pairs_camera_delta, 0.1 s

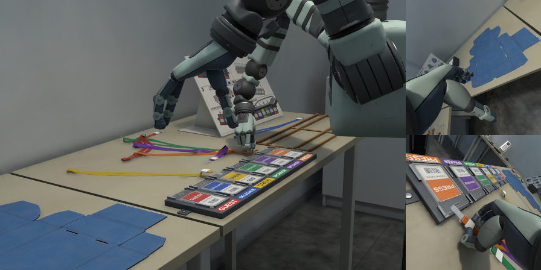R 145 51 1539, 20 96 18, -30 24 -92, 7, tips 14 24 91, 15 51 92, 6 37 58, -8 34 52. L -7 -20 732, 2 97 24, 98 3 -20, 81, tips 13 10 103, 18 -89 104, 3 -90 105, -11 -90 102. Base. Camera 427, -2 -97 -24

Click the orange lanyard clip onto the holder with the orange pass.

R: position x=+0 y=+0 z=+0 grip=-7 thumb thumb_x=+1 thumb_y=+7 thumb_z=-3 index index_x=+1 index_y=-7 index_z=-4 middle middle_x=+0 middle_y=+0 middle_z=-1 ring ring_x=+0 ring_y=+0 ring_z=-2 | L: position x=+0 y=+0 z=+0 rotation rx=+0.0 ry=+0.0 rz=-0.1 | base forward=+0 left=+0 turn_left=+0.0
